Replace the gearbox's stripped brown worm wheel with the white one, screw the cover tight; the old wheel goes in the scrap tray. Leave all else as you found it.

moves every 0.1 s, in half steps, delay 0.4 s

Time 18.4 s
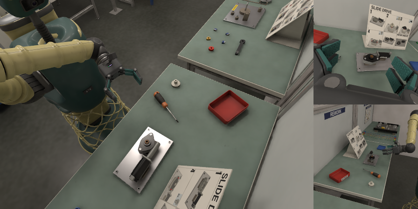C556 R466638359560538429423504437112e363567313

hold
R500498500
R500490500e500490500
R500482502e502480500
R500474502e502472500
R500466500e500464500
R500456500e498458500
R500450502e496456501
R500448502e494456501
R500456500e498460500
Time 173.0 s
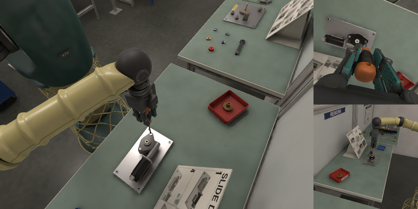C556 R483637329500600500556500583030e378593273

R498506502500582500500e500502500
R498506502500600500500
R498506502502602500500
R498506502502602500500e498498500
R499506504500602500500
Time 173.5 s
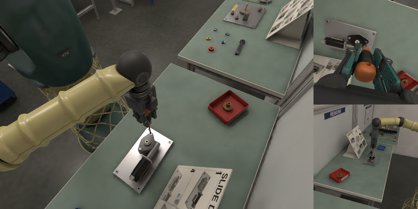C556 R483639329500600500573500568030e377594272

R499506504500600500500e500500500
R499506504502600500500
R502506502502604500500e500498500
R502506502502604500500
R501506504502602500500e500500500
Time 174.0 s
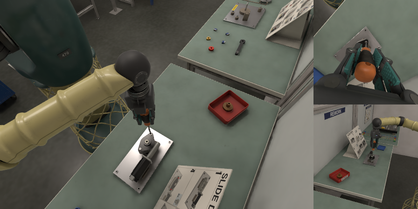C556 R483639329500600499598500478030e377592272

R501506504500602500500
R504506503500602500500e502500500
R504506501502600498500
R504506501502600498500
R502506500500602498500e498496500
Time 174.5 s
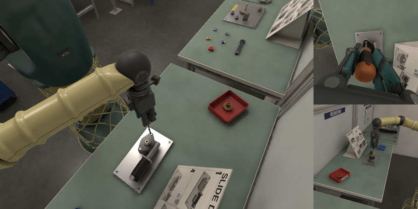C556 R483639330500600500537500407030e377590273

R502506500500602500500
R502506498500602500500e500500500
R502506498500602500500
R500506498500604498500
R500506498500602498500e496494499
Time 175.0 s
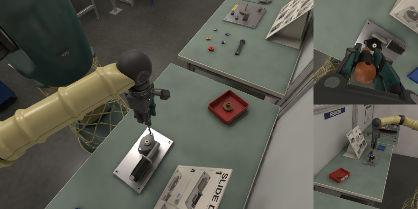C556 R483639330500600500444500417030e378588273

R500506498500602500500
R500506498500602500500e498494500
R498506498500600500500
R498506500500598500500e502492502
R498500500500566502500
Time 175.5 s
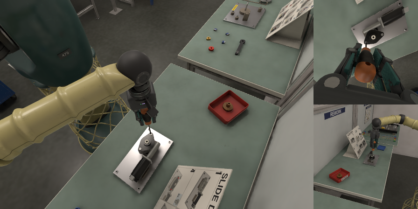C556 R483639329500600500400500500030e377586273

R500492500
R502490502500472502500
R501492504498426502500e506506501
R502498502498408500500e502516498
R502500502500404500500
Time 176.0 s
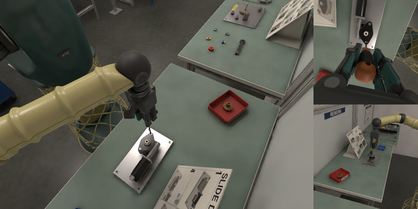C556 R483639329501600501428500570030e376583273

R502498502500402500500
R500498502500402500500e504512501
R500498502500402500500
R500500502500402500500
R500500502500402500500e502508500
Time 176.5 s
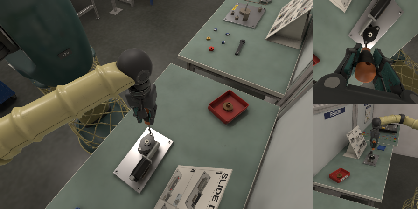C556 R484638329500600500400500503030e377585273

R498500502500404500500
R498500502500402500500e498514498
R498498502500402500500
R500500502500404500500
R500500502500402500500e502510500
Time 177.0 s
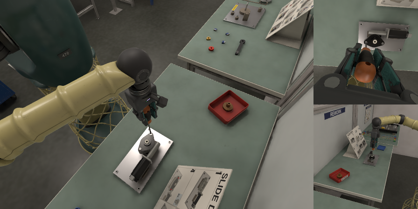C556 R483638330500600500439500421030e377588273

R498500502500402500500
R498500500500402500500e502512500
R500498498498402500500
R500500500498402500500
R498498500500402502500e502508500
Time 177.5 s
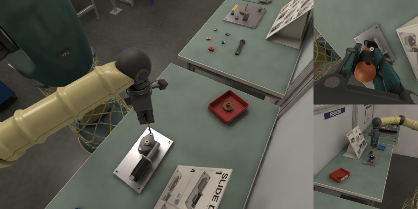C556 R483638330500600501529500404030e377590273

R498500500500402502500
R500500498500402500500
R500498500500402500500e502508500
R500498500500402500500
R502500500500402500500
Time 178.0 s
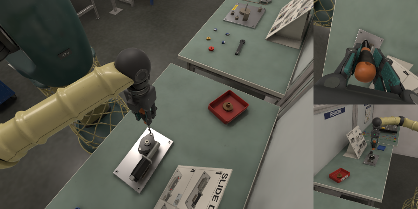C556 R482637330500600500595500468030e377593273

R502500500500402500500e500504500
R500500500500426500500
R500500500500464500500
R500498500
hold
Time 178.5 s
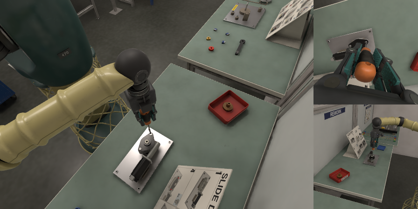C556 R483638329500600500581500558030e377594273

hold
R500500500
R500502500
R500508500498500500500
R500510500498508500500
R500506502500542500500e502510500
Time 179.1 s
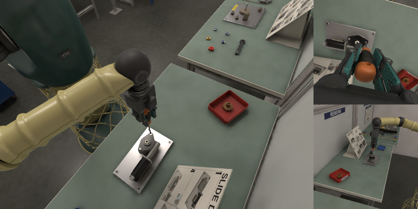C556 R483638329500600500564500577030e377594272

R500504502500578500500
R500506502500596500500
R500506502500598500500e500500500
R500506502500600500500
R500506502502600500500
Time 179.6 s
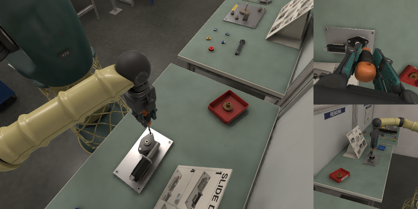C556 R483639329500600500585500553030e377595272

R502506502502602500500e500498500
R502506502500598500500
R502506502500598500500e500500500
R502506502500600500500
R502506502500600500500e502502500
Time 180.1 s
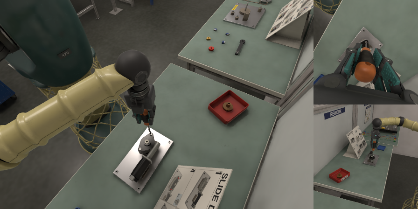C556 R483639329500600500592500462030e377593273

R502506500502598498500
R504506501502600498500
R504506501500600500500e500498500
R504506501500598500500
R502506498500600498500e498498500
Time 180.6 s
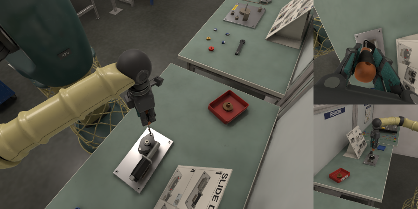C556 R483639330500600500523500403030e378592273

R502506498500600498500
R502506498500600498500e500500500
R502506498500600498500
R500506498500600500500
R500506498500600498500e496494499
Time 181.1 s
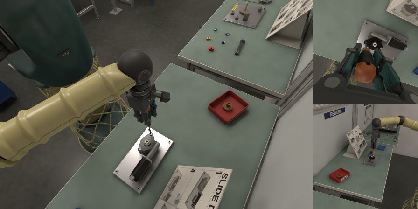C556 R483639330500600500434500425030e378590273

R500506498500600500500
R500506498500600500500e498496500
R498506498500598500500
R498506498500598500500e498496500
R498500498500570500500
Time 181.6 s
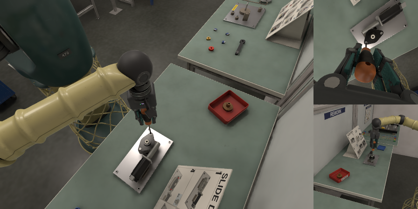C556 R484639329500600500400500510030e377587273

R500492500
R502490502498476502500
R501492504498432502500e504504501
R501496504500408500500e506514501
R502500500500402500500
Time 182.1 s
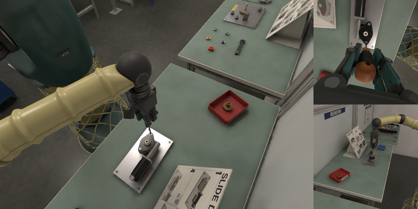C556 R483639329500600501429500570030e376586273

R502500500500404500500e504510501
R499498504500402500500
R499500504500402500500e502508500
R500500502500402500500
R500500502500402500500e502508500
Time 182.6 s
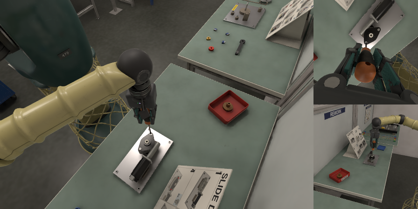C556 R484638329500600500400500496030e378588273

R498498502500402500500
R498500502500404500500e502510500
R498498502500402500500
R498500502500402502500e502508500
R498500502498402502500
